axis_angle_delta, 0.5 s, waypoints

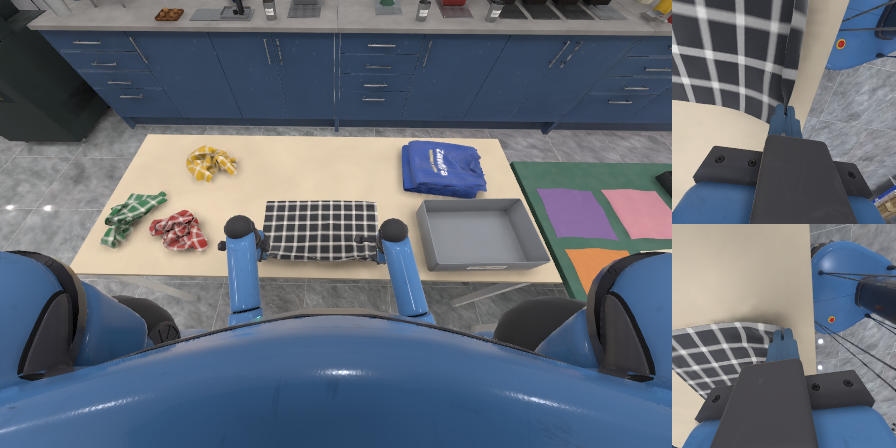R 366 -157 73, 0 0 -100, -100 2 0, 2. L 374 267 73, 0 0 -100, -100 2 0, 3. Base. Head 0 62. Camera 94 0 850, 47 0 -88, 0 -100 0

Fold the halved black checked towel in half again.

right position: 1.4 0.0 1.4; rotation: 0.00 -1.00 0.00 2.2; gripper: 0.4
left position: 1.2 0.1 1.5; rotation: 0.00 -1.00 0.00 2.2; gripper: 0.4
base: 0.0 0.0 0.0
